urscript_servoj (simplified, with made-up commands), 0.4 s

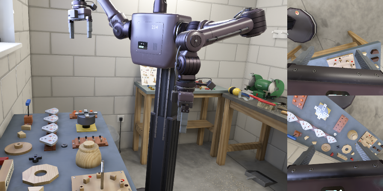R joints -10 138 39 118 -71 52 149, 393 -219 520, 3 10 -100, -5 99 9, 110. L joints 121 68 -134 105 -73 7 66, 439 381 252, 0 0 -100, 84 54 0, 110. Torso joints 914. Base. Camera 1192 745 552, -79 -56 -25, -59 80 7
right: servoj([-0.1750, 2.4114, 0.6760, 2.0667, -1.2431, 0.9137, 2.6038])
right: rq_move(0)
left: servoj([2.1091, 1.1878, -2.3321, 1.8309, -1.2715, 0.1149, 1.1582])
left: rq_move(0)
set_torso([0.914])
set_base([0.000, 0.000, 0.0000])

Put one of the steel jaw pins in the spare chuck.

right: servoj([-0.0080, 2.2584, 0.4669, 2.1352, -1.0708, 0.9113, 2.5176])
left: servoj([2.1065, 1.1864, -2.3325, 1.8298, -1.2687, 0.1140, 1.1588])
set_torso([0.915])
set_base([0.000, 0.000, 0.0002])
